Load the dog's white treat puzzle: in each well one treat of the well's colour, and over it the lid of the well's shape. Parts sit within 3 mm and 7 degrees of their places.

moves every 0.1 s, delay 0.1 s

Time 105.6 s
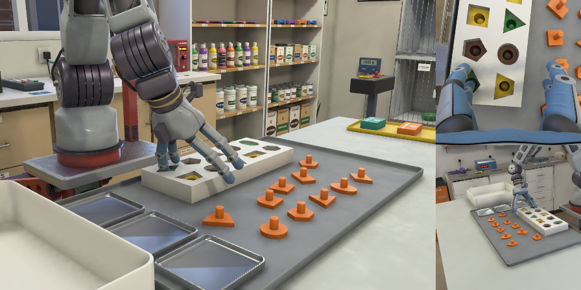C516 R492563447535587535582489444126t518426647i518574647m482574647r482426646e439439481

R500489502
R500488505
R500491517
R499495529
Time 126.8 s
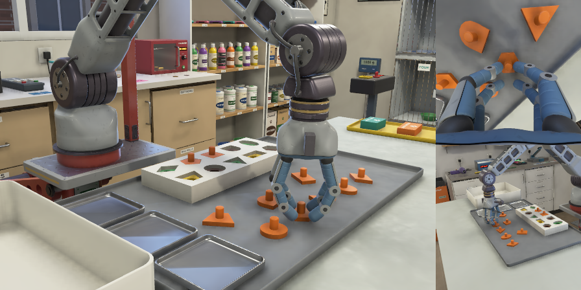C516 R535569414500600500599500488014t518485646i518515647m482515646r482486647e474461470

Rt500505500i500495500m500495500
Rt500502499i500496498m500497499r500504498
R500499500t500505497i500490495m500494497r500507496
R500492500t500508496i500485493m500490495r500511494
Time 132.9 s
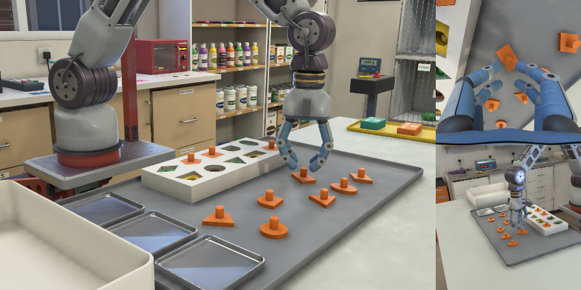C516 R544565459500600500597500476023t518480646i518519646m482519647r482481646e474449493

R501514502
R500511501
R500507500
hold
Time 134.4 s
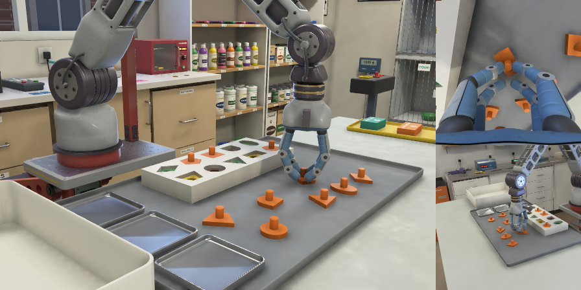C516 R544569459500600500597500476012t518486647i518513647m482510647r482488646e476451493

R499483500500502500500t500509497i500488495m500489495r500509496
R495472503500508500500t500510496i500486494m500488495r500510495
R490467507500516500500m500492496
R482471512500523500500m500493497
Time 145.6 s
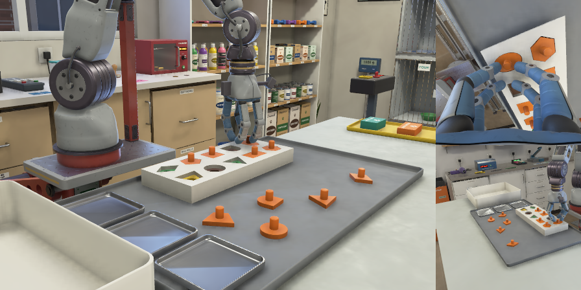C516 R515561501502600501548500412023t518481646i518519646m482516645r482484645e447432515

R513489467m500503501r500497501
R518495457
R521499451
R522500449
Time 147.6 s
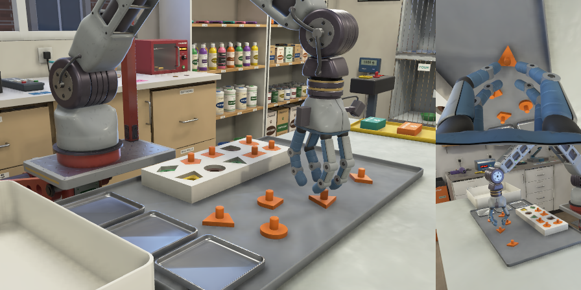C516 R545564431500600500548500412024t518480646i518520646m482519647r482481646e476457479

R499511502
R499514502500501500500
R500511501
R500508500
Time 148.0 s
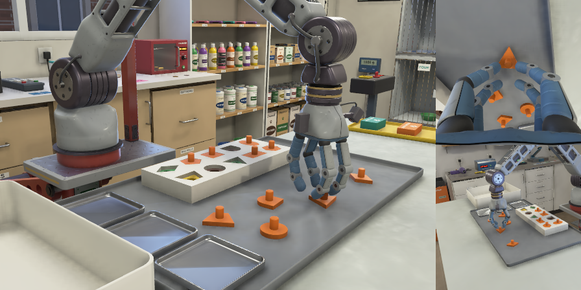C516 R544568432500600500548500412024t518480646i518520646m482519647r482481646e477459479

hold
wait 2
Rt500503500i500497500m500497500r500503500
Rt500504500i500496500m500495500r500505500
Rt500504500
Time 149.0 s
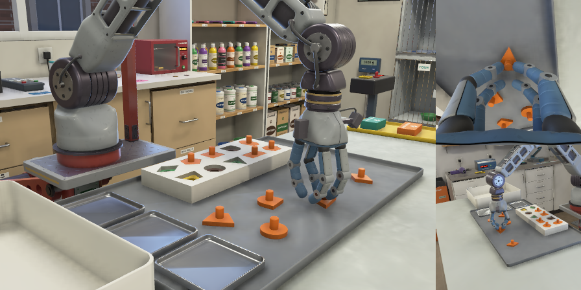C516 R544569432500600500548500412012t518486646i518514646m482512647r482488647e478459478

R500499500t500502499i500496499m500497499r500503499
R500492500t500505497i500491496m500493496r500507496
R500483500500499500500t500508496i500487494m500489494r500511494
R497471503500496500500
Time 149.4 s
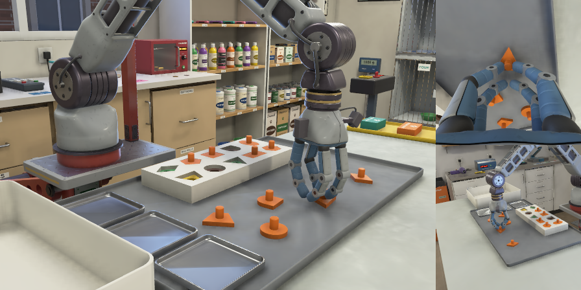C516 R544567432500600500548500412010t518487646i518513646m482507645r482493645e477458479

R492465507500492500500t500509497i500488495m500492497r500508497
R484470514500486500500
R477483519500480501500
R470493525500476501500
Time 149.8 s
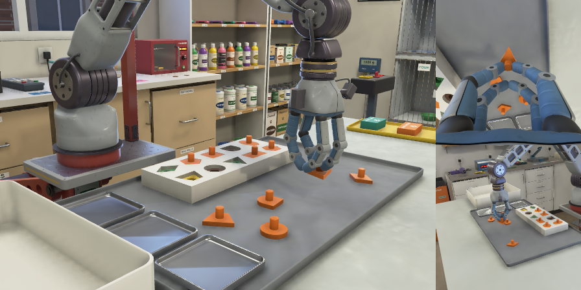C516 R540555436500600500560499420009t518488646i518513646m482506644r482494644e469449485

R467497529500474500500
R465499532500473500500
R465500532500473500500
R465500532501473501500
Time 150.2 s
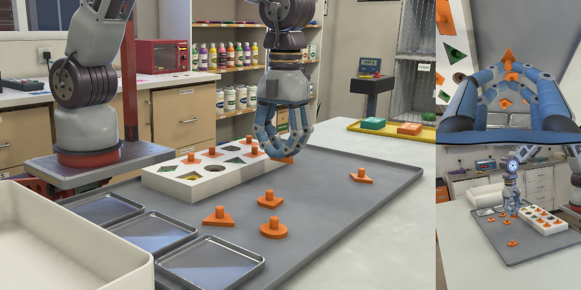C516 R526554448500600499586499448009t518488646i518513646m482506644r482494644e458440494

R466501532501474501500
R469505529500478500500
R474509524500483500500
R484513515500491501500
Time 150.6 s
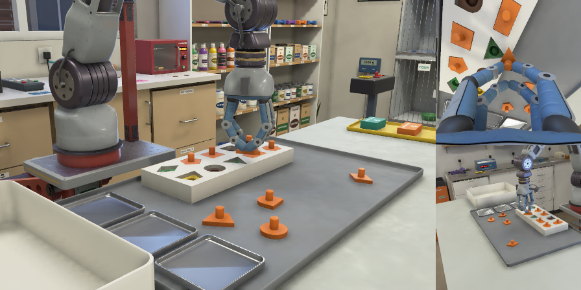C516 R512555460501600499598499480009t518488646i518513646m482506644r482494644e448435501

R493513507501497501500
R498509502
hold
R500500500500500500500
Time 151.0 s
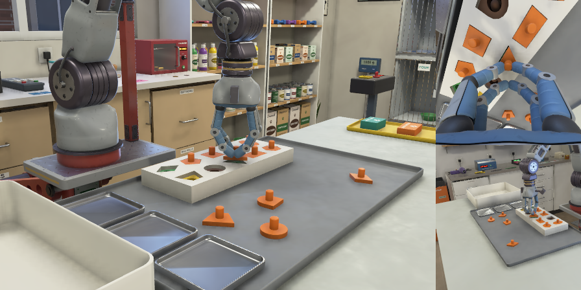C516 R509560463500600500599500486009t518488646i518513646m482506644r482494644e449435501

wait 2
R500502499502500500500
R499504499503500499500
R499505499
R499505500501500500500
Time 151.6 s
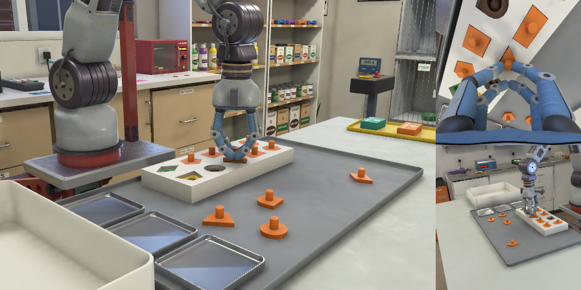C516 R509561463501600503599500486009t518488646i518513646m482506644r482494644e450436500

R500506500
R500505500
R500503500
hold
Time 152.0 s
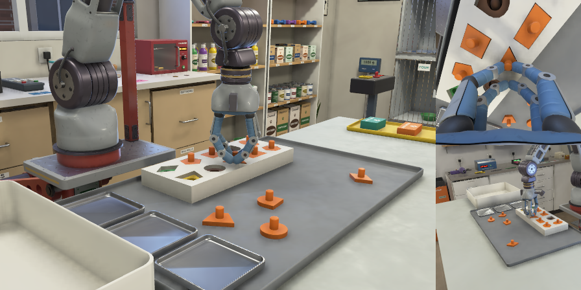C516 R509563463500600503599500486009t518488646i518513646m482506644r482494644e451436499

hold
R500501500t500507497i500491497m500494497r500506497
Rt500502499i500497499m500498499r500502499
Rt500499500i500501500m500501500r500499500
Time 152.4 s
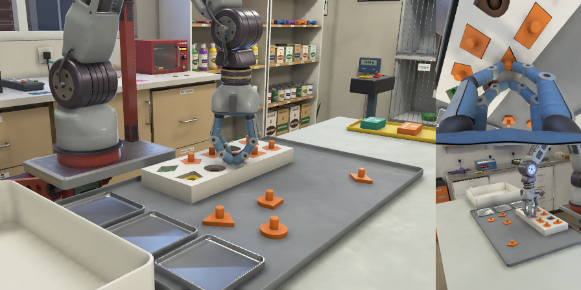C516 R509563463500600503599500486009t519488646i518513646m482506644r482494644e451436499

hold
Rt500499500m500501500r500499500
Rt500499500i500501500m500501500r500499500
Rt500497500i500503500m500503500r500497500
R500497499t500494500i500507500m500508501r500492501
R501490499t500495500i500506500m500509501r500491501
R502485493i500503500m500508501r500492501
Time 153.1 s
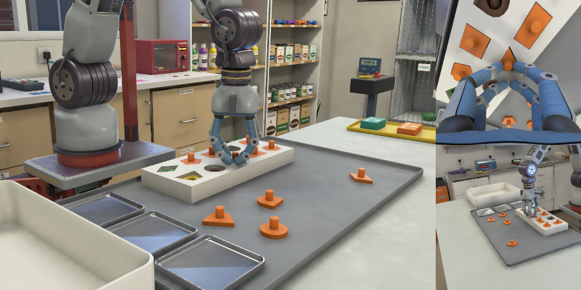C516 R509562463500600503599500486020t519482646i518518646m482512645r482488645e450436500

R504486480m500505501r500495501
R506490465i500499500m500503501r500497501
R509495453r500498501
R510499447499500500500
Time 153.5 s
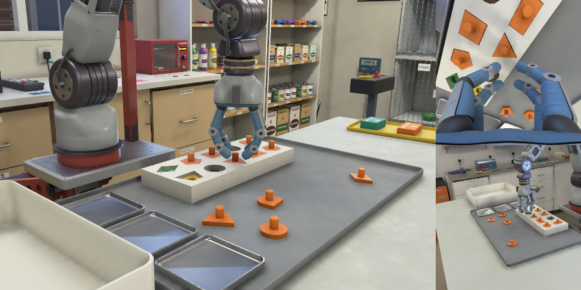C516 R511557453500600503599500486024t519480646i518520646m482518646r482482646e452438494

R510500445m500501500
R510500445498500500500
R510500445
R511500445
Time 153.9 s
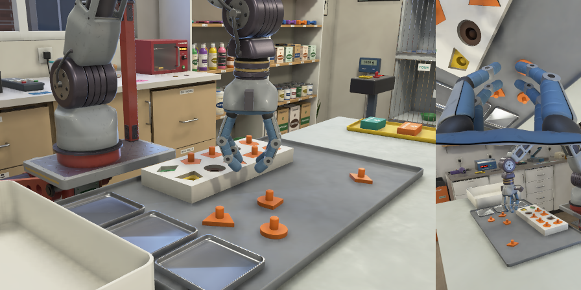C516 R515557430500600502599500486023t519480646i518520646m482519646r482481647e458445482

R510500445498500500500
R510503447
R509507452
R507513461
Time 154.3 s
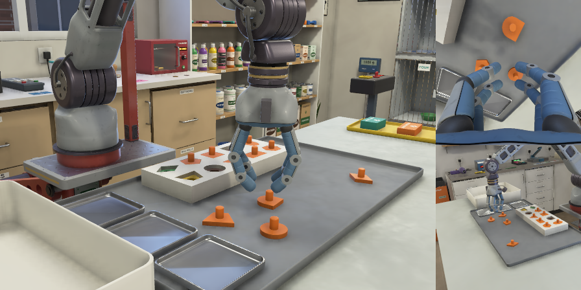C516 R519557407500600501599500486023t519480646i518519646m482519646r482481647e463455468

R504517477
R502516491
R501509498
hold
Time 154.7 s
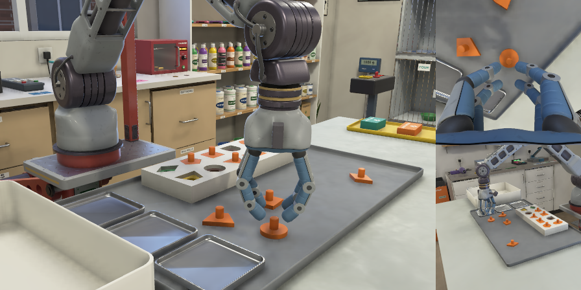C516 R521563399500600501599500486023t519480646i518519646m482519646r482481647e466461463

hold
R501506501
R501512501
R501515501499501500500
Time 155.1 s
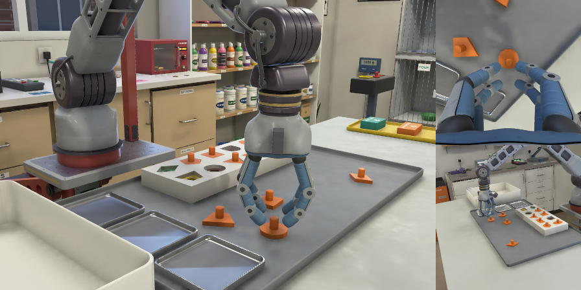C516 R521566399500600500599500486023t519480646i518519646m482519646r482481647e466461463

R500512500
R501507500500500500500
R500503500
hold
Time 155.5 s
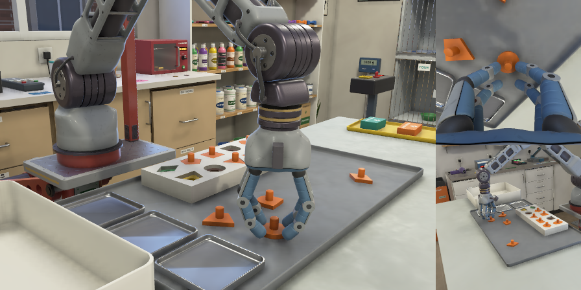C516 R521570399500600500599500485023t519480646i518519646m482519646r482481647e467462462

hold
Rt500503500i500497500m500497500r500504500
Rt500505500i500496500m500495500r500505500
Rr500505500
Rt500505500i500496500m500495500r500505500
Rt500505500i500496500m500495500r500505500
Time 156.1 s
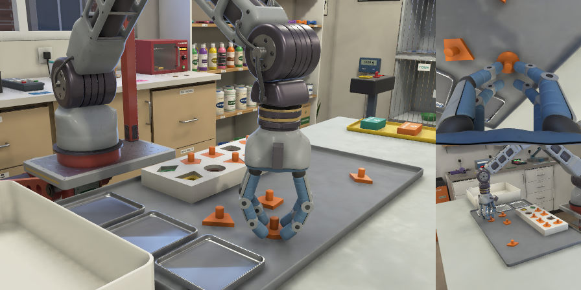C516 R521570399500600500599500485015t519485646i518516646m482515647r482486647e467462462

Rt500505500i500496500m500495500
Rt500501500i500499500m500499500r500501500
R500499500t500503498i500494498m500496498r500505498
R500491500t500507497i500489496m500491496r500510496
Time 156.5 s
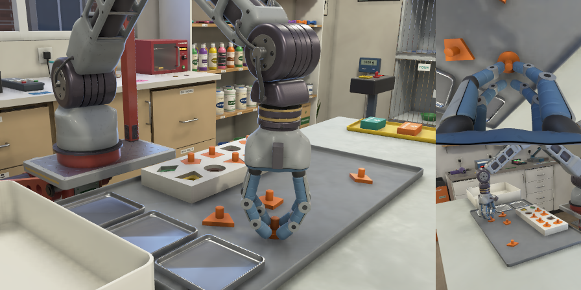C516 R521569399500600500599500485011t519487647i518515647m482511647r482489647e467462462

R500481501t500509496i500487494m500489495r500512494
R498469506
R495463513t500509496i500487494m500492496r500509496
R489470525i500487495
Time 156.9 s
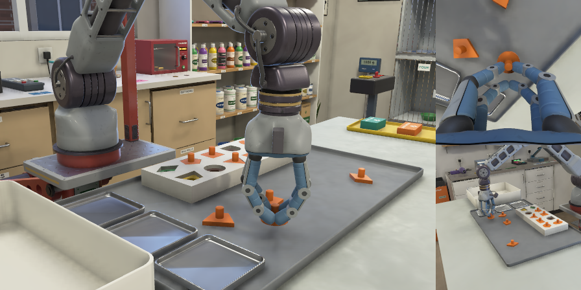C516 R521560401500600500599500485009t519488646i518513646m482507644r482495644e464457467

R484483535
R481493544
R479498548
R478500550
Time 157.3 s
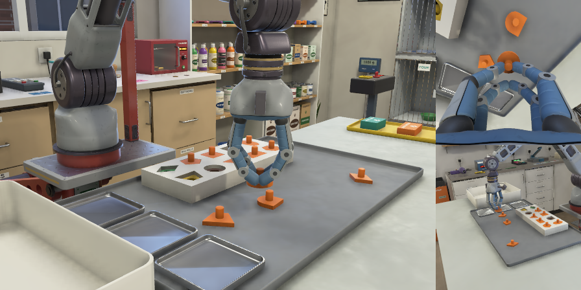C516 R514554416500600499599500485009t519488646i518513646m482507644r482495644e456445479

R477500550
R477500551
R478501550
R480504545
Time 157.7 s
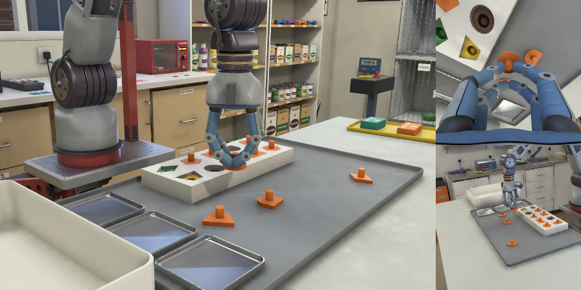C516 R505554437500600499599500485009t519488646i518513646m482507644r482495644e447437493

R483509538
R489513525
R495514512
R498510503
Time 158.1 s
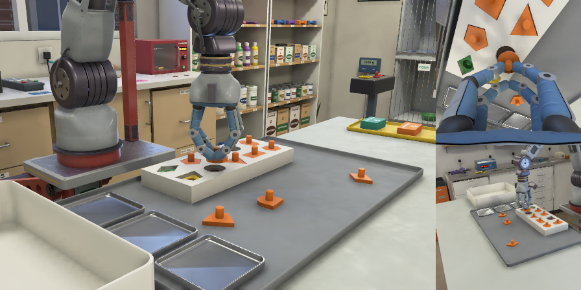C516 R499558451500600499599500485009t519488646i518513646m482507644r482495644e444434498

hold
hold
hold
R500502500
R499504500
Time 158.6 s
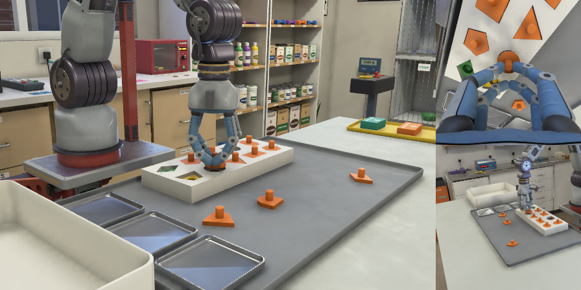C516 R498560451500600500599500485009t519488646i518513646m482507644r482495644e445435497

R499505500
R500505499
R500505500
R500505500
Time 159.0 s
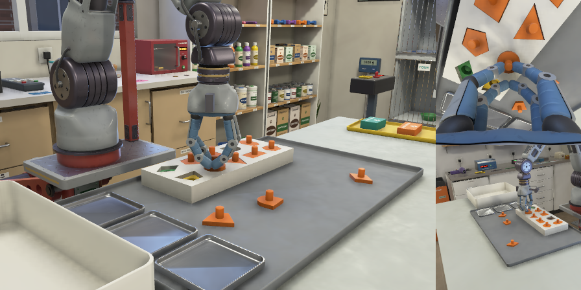C516 R498562451500600500599500485009t519488646i518513646m482507644r482495644e446435496

R500503500
hold
R500500500
hold
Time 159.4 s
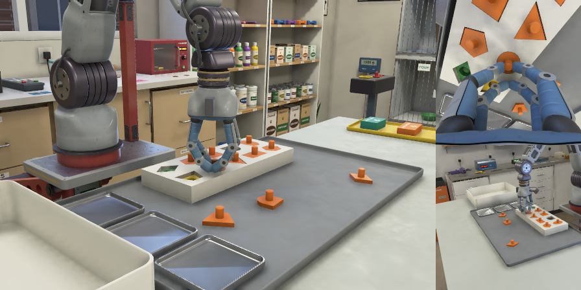C516 R498563451500600500599500485009t519488646i518513646m482507644r482495644e446436496

Rt500507497i500490496m500494497r500506497
Rt500502499i500497499m500498499r500502499
Rt500499500i500501500m500501500r500499500
R500501500
Rt500499500i500501500m500501500r500499500
Rt500499500m500501500r500499500
Rt500497500i500503500m500503500r500497500
Rt500494500i500506500m500507501r500491501
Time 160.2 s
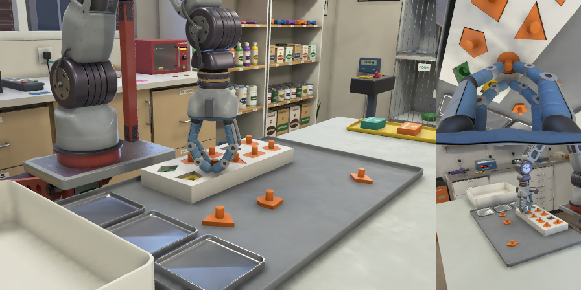C516 R498563451500600500599500485014t519486646i518515646m482509645r482492645e446436496

R500496500t500495500m500509501r500490501
R501489500i500503500m500508501r500491501
R508484501m500505501
R522486502i500499500m500503501r500497501
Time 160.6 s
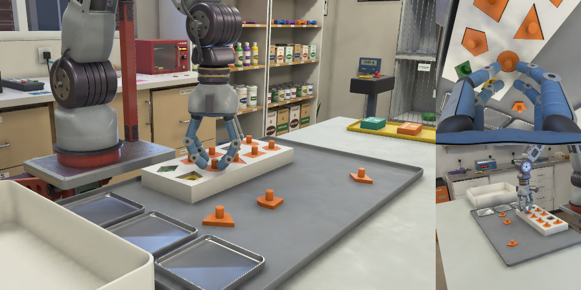C516 R499559451500600500599500485023t519481646i518520646m482518646r482482646e445435497

R537490504
R548496505
R554499506
R556501506
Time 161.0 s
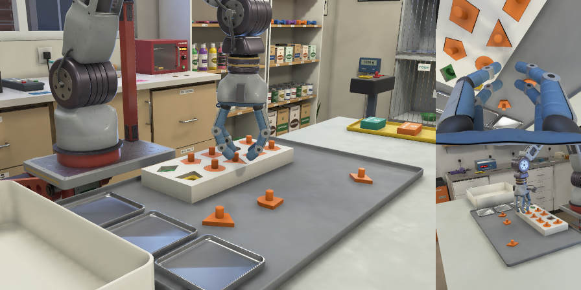C516 R517557453500600500599500485023t519481646i518519646m482519646r482481647e455439496

R556500506
R556500505
R556500506
R555500506
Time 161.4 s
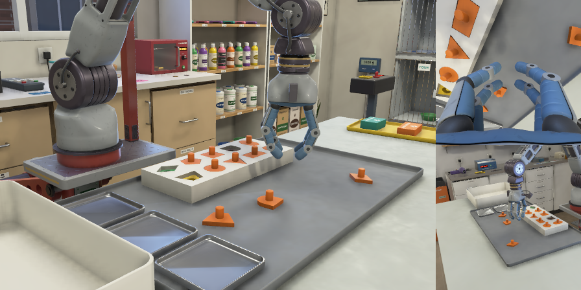C516 R541557455499600500599501485023t519481646i518519646m482519646r482481647e469446494

R555501506
R556501505
R554503505
R548508505
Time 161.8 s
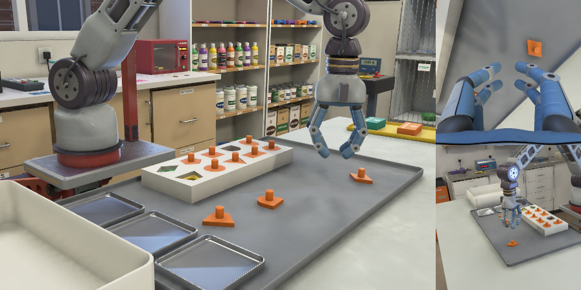C516 R564557458499600500599501485023t519481646i518519646m482519646r482481647e484458492

R537513504
R521517502
R509515501
hold
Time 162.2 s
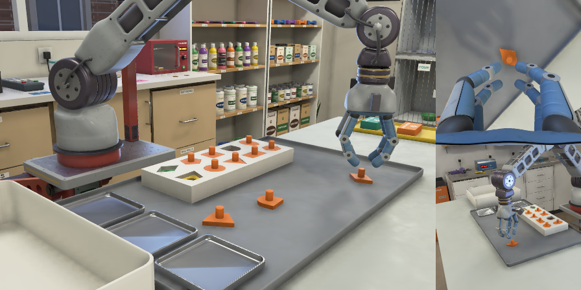C516 R574563459500600500599500485023t519481646i518519646m482519646r482481647e493467491

R500502500
hold
hold
R500506500
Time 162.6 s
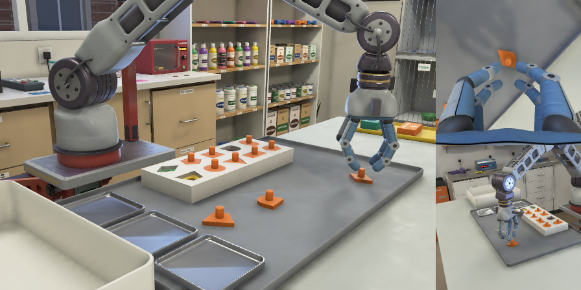C516 R574564459500600500599500485023t519481646i518519646m482519646r482481647e493467491

R500512500
R500515500
R499512500
hold
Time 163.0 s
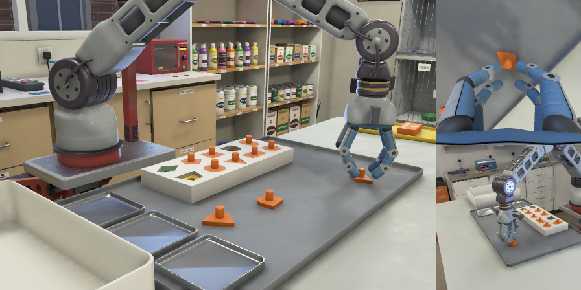C516 R574569459500600500599500485023t519481646i518519646m482519646r482481647e494468491

R500502500
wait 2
R500500501t500501500i500499500m500499500r500502500
Rt500505500i500496500m500496500r500505500
Rr500505500
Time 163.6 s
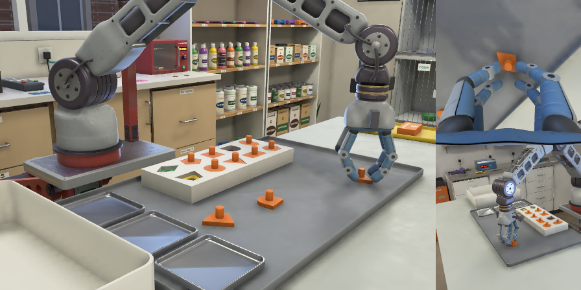C516 R574569459500600500599500485022t519481646i518519646m482519646r482482647e494468491

Rt500505500i500496500m500496500r500505500
Rt500505500i500496500m500495500r500505500
Rt500505500i500496500r500505500
Rt499500500i500499500m500495500
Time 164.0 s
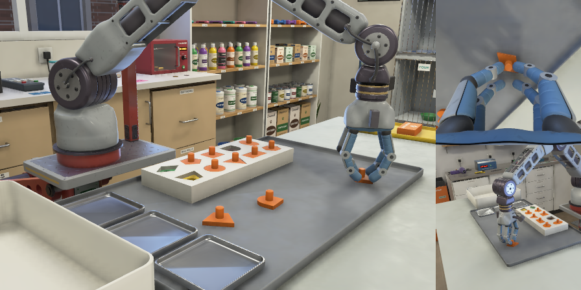C516 R574569459500600500599500485012t519487647i518515646m482514646r482488647e494468491

R500499500t500502499i500497499m500498499r500503499
R500491500t500506497i500491496m500494497r500507496
R499481500t500510496i500487495m500490495r500511495
R493469499500502500500i500487495r500510495
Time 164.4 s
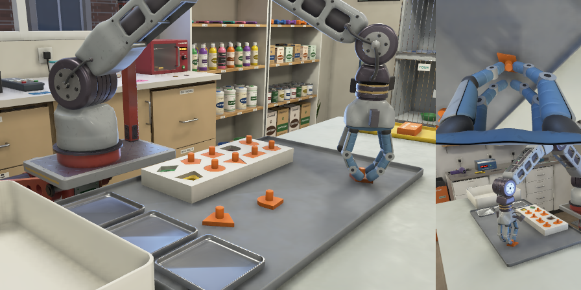C516 R574567459500600500599500485010t518488646i518514646m482509645r482493645e493467491

R485464498500505500500i500487495m500492497
R471470498500511500500
R459484498500515500500
R450494497500519500500
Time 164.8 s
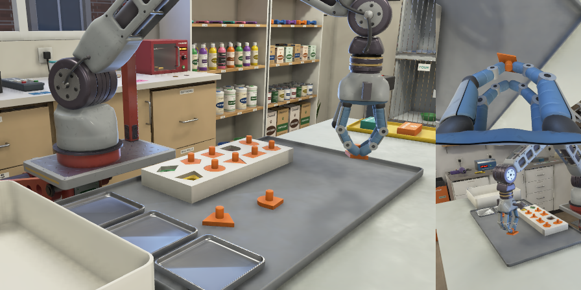C516 R566555459500600500597500475009t518489646i518514646m482507644r482495644e483456493

R447498496500521501500
R445500497501521501500
R444500497500521500500
R444500497500522500500
